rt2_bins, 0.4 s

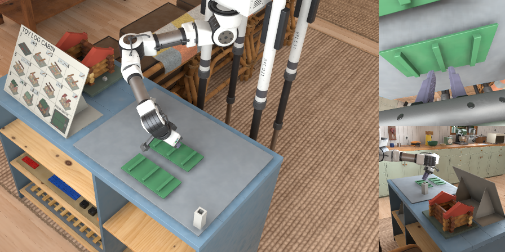R 624 93 68, -51 0 -86, 1 -100 -1, 26. Base. Camera 1571 875 1360, -57 -43 -70, -64 77 5

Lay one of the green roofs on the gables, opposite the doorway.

0 128 129 108 128 128 128 196 128 128 128
